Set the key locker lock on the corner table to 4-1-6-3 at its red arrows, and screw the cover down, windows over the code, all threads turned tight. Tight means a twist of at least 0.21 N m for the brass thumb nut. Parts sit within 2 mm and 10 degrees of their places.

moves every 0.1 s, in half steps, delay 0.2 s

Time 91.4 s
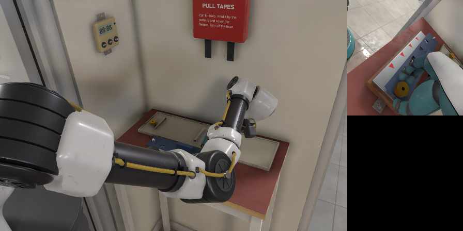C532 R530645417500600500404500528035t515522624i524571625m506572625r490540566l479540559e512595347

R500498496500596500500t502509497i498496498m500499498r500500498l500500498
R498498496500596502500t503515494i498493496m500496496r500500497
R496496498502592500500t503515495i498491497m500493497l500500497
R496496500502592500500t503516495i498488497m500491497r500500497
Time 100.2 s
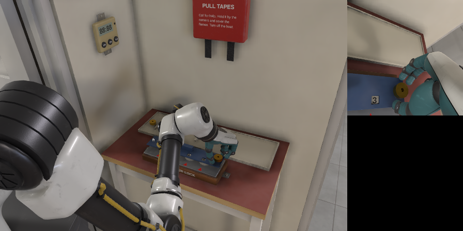C532 R531645417500600499583500555037t515520625i524572626m506572625r490541559l479540554e489617327

R498496500500398502500r500500502l500500502
R498498498500404502500r500500502
R500496498500408502500r500500502l500500502
R500496500500408502500r500500502
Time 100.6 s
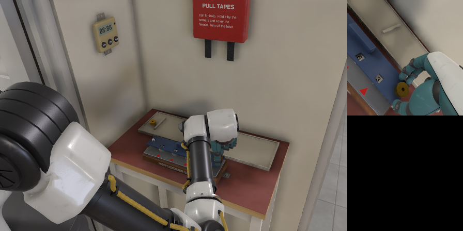C532 R530645417501600499510501599036t515521625i524572626m507573625r490541563l478540557e509607316

R500496502500406502500
R498496502500406502500r500499501
R498496500500400502500r500499501l501499501
R498496500498396502500
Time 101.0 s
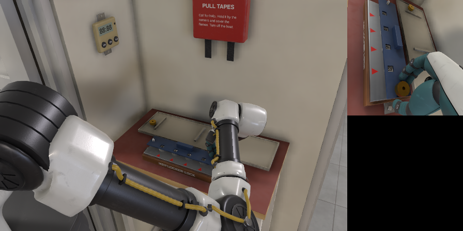C532 R530645417501600499453501588036t515521625i524572626m507573625r490541565l478540558e517599324

R494494500498420502500
R492492501498460502500
hold
hold
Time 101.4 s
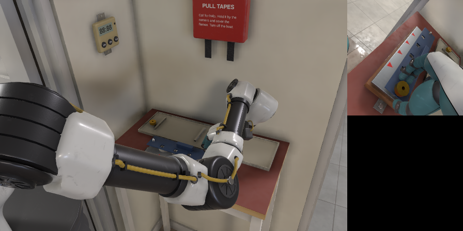C532 R530645417500600500405500531036t515521625i524572626m507573625r490540566l479539560e512596346

hold
hold
R498498500500516500500t500508500i500492500m500493500
R498498498500536498500t500513500i500487500m500488500
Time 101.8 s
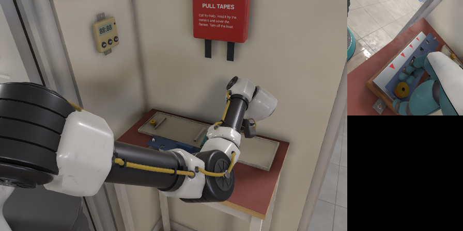C532 R530645417500600499404500527036t515521625i524572626m507573625r490540566l479539560e511595348

R500498496500566498500t500512500i500487500m500488500
R500496496502588500500t500505500i500496500m500490500
R498498496502598500500t502506498i498496498m499500499
R498498496502594500500t503512496i498493497m499497497r500500497l500500498
